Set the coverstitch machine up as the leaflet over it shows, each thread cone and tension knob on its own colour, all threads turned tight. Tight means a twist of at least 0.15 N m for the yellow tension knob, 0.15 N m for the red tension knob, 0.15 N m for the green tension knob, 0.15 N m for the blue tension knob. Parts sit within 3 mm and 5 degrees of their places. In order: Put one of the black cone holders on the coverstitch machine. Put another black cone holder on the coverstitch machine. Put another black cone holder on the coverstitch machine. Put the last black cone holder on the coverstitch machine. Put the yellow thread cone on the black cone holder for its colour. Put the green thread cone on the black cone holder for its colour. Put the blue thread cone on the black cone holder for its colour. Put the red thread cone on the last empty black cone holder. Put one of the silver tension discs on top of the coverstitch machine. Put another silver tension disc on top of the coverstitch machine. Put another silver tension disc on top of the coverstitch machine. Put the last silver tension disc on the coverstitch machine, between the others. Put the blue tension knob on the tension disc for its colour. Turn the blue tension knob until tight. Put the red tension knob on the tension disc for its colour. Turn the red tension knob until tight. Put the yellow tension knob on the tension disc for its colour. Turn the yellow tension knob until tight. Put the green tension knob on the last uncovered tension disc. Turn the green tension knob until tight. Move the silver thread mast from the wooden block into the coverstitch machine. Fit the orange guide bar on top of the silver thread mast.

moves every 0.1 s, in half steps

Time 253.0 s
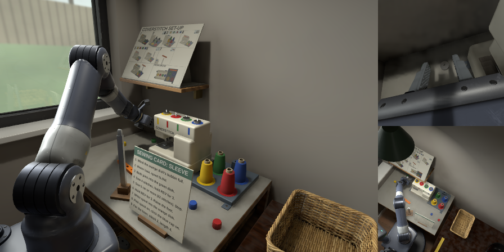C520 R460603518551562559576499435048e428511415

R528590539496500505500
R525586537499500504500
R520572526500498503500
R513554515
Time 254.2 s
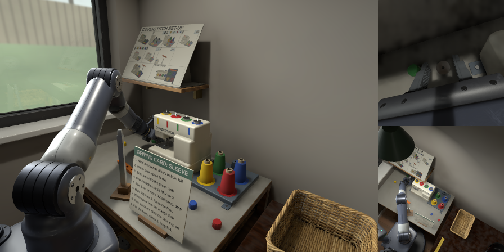C520 R466623525549564558576500436048e432528428

hold
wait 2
R502518501
R504536505
R505532504
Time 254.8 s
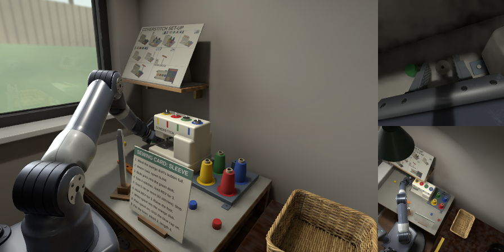C520 R466626526549564558576500435048e432531430

R503516502
R501504498
hold
hold
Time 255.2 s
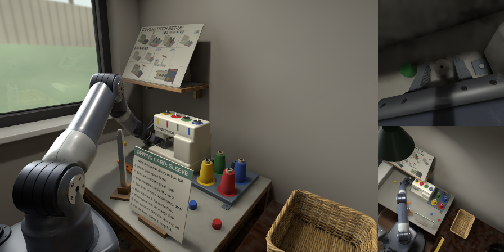C520 R467630527549564558576500435048e433532431

hold
R501498498500500500479
hold
R500498497
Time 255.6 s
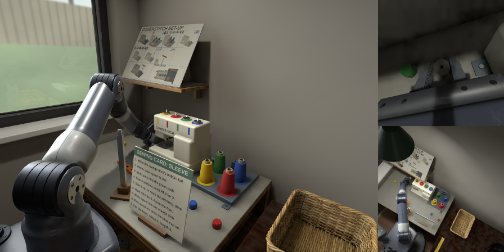C520 R467630527549564558576500435032e433532431

hold
hold
hold
R500494497
R496472492
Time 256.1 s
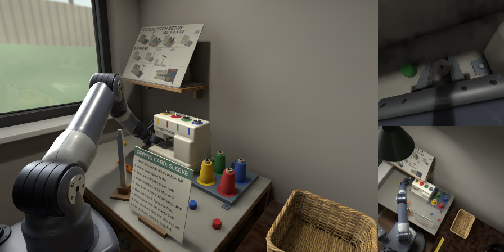C520 R467629526549564558576500435031e433532431

R489444484
R482420474501500498500
R477410465502500494500
R475402460503502492500
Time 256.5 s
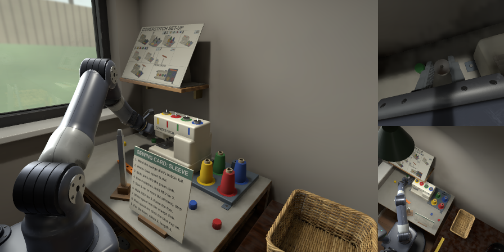C520 R463614522551563559577499436031e430520423

R476404459502502494500
R479404456502500494500
R483404457503500492500
R490402457504500495500
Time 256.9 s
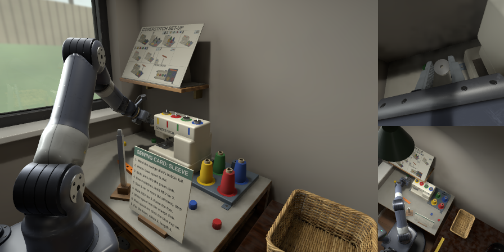C520 R458593513554559560576497435031e426506410

R500402457502498497500
R512404459
R523408457500498500500
R535416451499498502500
